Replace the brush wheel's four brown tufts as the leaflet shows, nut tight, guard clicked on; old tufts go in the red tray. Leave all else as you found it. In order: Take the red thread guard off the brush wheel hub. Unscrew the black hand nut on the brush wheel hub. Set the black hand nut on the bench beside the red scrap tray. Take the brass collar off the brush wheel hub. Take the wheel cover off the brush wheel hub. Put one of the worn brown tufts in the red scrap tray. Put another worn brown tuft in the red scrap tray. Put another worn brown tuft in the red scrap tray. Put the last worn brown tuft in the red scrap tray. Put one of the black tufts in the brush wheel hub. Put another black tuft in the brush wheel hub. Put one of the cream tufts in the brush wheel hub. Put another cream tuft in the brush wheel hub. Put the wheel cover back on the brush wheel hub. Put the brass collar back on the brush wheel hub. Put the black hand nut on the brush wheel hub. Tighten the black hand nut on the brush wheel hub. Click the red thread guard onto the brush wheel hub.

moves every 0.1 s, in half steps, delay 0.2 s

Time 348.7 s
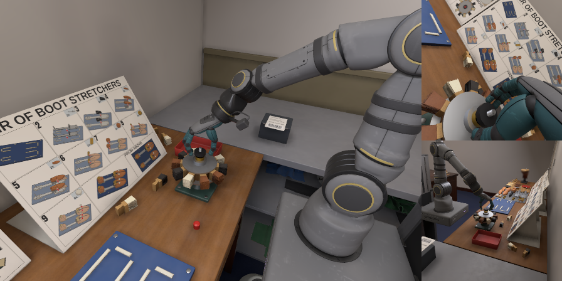C532 R500588380501600499402501521042t513512604i520567606m505567605e582506333

R496500500500598500500
R496500501500602500500
R498500501500612500500e425528420
R499500503500620500500
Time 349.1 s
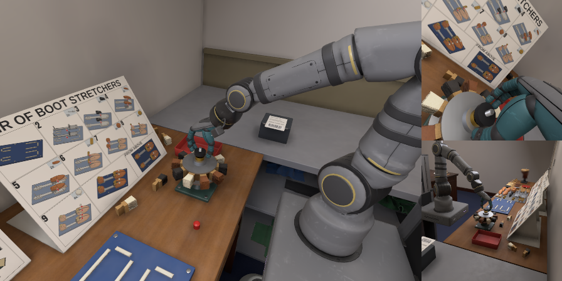C532 R500587380500600500433501574042t513512604i520567606m505567605e576508320

R498502501500626500500
R498504501500628500500
R500504500500628500500
R500504500500628500500
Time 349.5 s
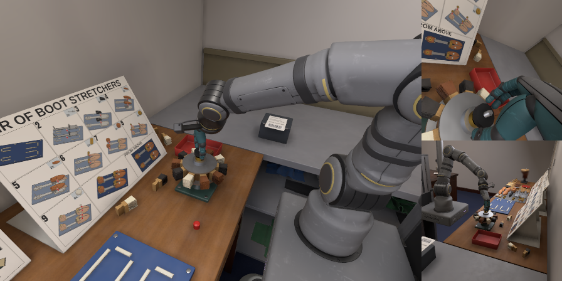C532 R500587380500600500503500600042t513512604i520567606m505567605e558516308

R501502502500628500500
R501502502498626501500t500502500i500499500m500499500
R501500502498596501500t500506500i500495500m500495500
R501500502497556499500
